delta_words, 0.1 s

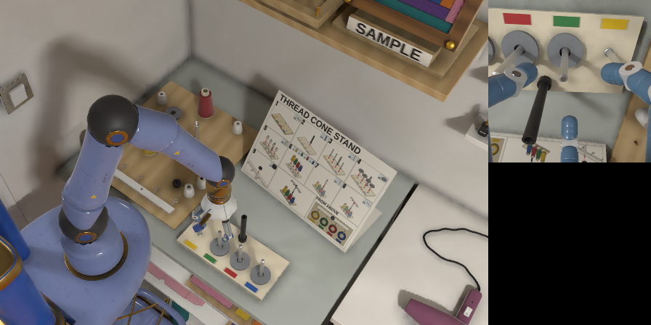R -15 1300 745, 0 100 1, -45 -1 89, 66, tips 0 -41 147, 35 21 146, -36 21 147. Base. Camera 1439, 3 80 59, 100 -4 0

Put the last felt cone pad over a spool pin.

R left 19 up 12 away 32 tipaway 0 open 1t500501500i500500500m500501500 B500500500
